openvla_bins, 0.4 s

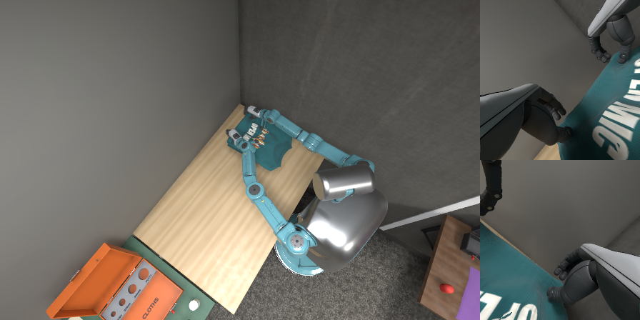R 53 -297 1579, -32 12 94, -70 -70 -15, 25, tips 15 27 125, 21 67 125, 4 67 125. L -52 -147 1512, -26 7 96, 56 82 9, 25, tips 15 -27 124, 21 -67 125, 4 -67 125. Base. Camera 1385, -2 -42 -91

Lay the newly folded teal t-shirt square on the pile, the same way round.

130 123 114 125 131 127 67 128 128 128 128 128 128 128 128 128 130 123 114 123 131 127 67 128 128 128 128 128 128 128 128 128 128 128 128
